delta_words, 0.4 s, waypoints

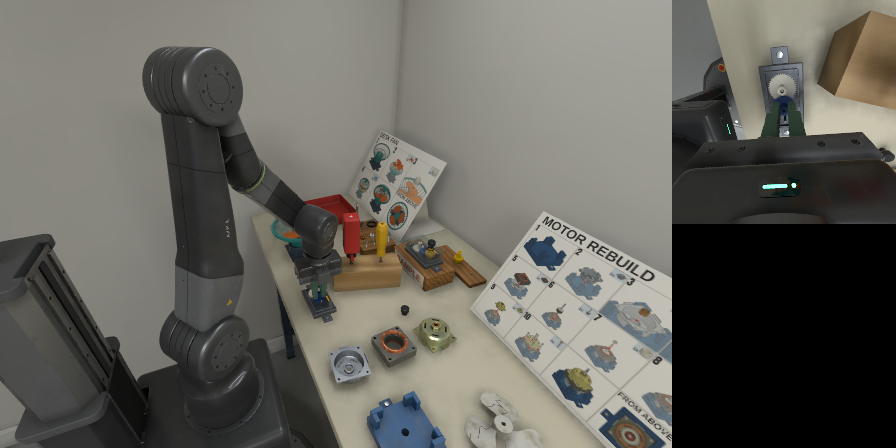R -59 607 644, -4 99 9, 92 0 39, 11. Base. Camera 649, -1 52 85, 100 2 0

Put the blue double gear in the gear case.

R down 1 tipaway 0 open 19 B500500500
